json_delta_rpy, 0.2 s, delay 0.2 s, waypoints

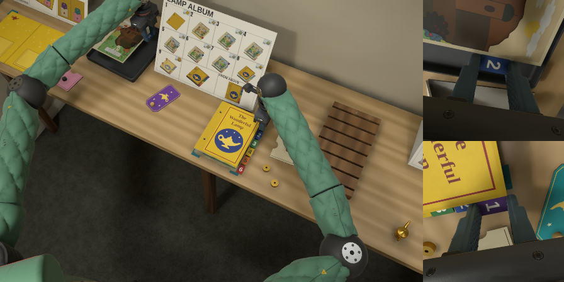R 883 -152 46, 0 1 -100, 100 1 0, 31. L 1018 412 66, 0 -1 -100, 100 -5 0, 31. Base. Camera 229 -347 1193, 39 25 -89, 49 -87 -3

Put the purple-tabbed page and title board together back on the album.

{"right": {"position": {"x": 0.5, "y": -1.5, "z": -2.6}, "rotation": {"roll": -0.3, "pitch": 0.0, "yaw": -0.6}, "grip": 0.00}, "left": {"position": {"x": 0.5, "y": -0.5, "z": -0.1}, "rotation": {"roll": 0.1, "pitch": 0.2, "yaw": 0.2}, "grip": 0.00}}
